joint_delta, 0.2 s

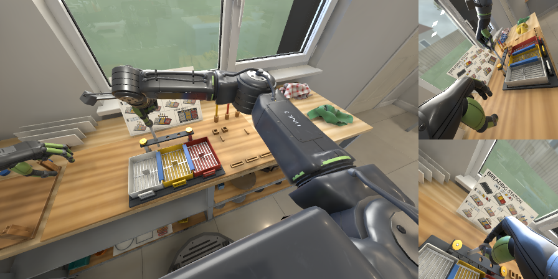R joints 95 7 -87 83 56 -86 77, 559 52 1020, 3 -1 -100, 100 -3 3, 0, tips 15 35 124, 16 54 126, 6 45 63, -10 43 56, -22 42 51. L joints 66 79 -65 95 123 -54 -51, 481 338 980, 14 -20 -97, -56 79 -25, 41, tips 15 -19 124, 24 -75 125, 6 -75 125, -10 -40 66, -21 -39 59. Torso joints 404. Base. Camera 97 -24 1370, 62 -23 -75, -35 -94 0

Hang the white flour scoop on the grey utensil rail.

R502499487501503509508500t501509497i501491497m500500500r500500500l501500500 L500500500500500500500501t500500500r500500499l501500500 B500500500
